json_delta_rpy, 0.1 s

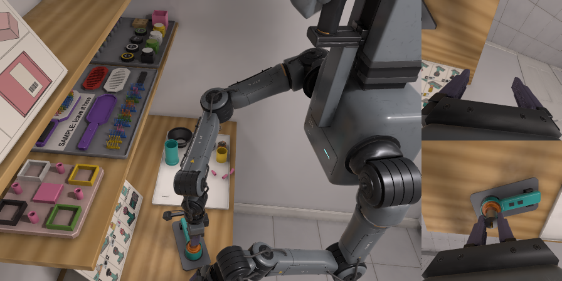R 453 36 109, 0 0 -100, 11 -99 0, 27. L 478 301 204, 47 6 -88, -2 100 6, 94. Base. Camera 515 698 1175, -11 -73 -67, -99 12 4

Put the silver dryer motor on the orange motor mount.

{"right": {"position": {"x": 0.5, "y": 0.0, "z": -5.5}, "grip": 0.00}}
